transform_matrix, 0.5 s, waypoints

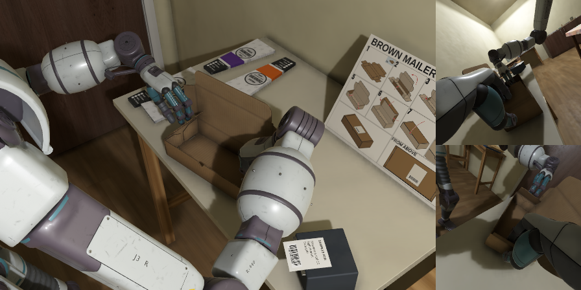R 592 -146 834, 1 -4 -100, -15 99 -4, 4, tips 22 46 152, 30 70 153, 6 71 152. L 549 163 891, 6 -46 -89, -13 88 -46, 42, tips 22 -26 153, 30 -87 154, 6 -90 154. Base. Camera 26 -799 1762, 42 61 -67, 79 -61 -7
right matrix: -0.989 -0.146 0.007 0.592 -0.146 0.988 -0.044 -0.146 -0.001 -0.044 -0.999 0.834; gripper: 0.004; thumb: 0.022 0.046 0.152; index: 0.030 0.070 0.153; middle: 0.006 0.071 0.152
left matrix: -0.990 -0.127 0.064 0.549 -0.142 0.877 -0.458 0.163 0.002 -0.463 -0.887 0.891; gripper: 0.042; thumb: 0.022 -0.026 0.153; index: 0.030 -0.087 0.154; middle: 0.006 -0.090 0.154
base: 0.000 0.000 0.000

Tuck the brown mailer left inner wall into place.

right matrix: -0.989 -0.149 0.006 0.592 -0.149 0.988 -0.044 -0.146 0.000 -0.045 -0.999 0.831; gripper: 0.000; thumb: 0.024 0.065 0.145; index: 0.029 0.057 0.148; middle: 0.006 0.069 0.151
left matrix: -0.990 -0.139 0.032 0.553 -0.143 0.963 -0.229 0.134 0.001 -0.231 -0.973 0.867; gripper: 0.045; index: 0.030 -0.092 0.155; middle: 0.007 -0.091 0.155
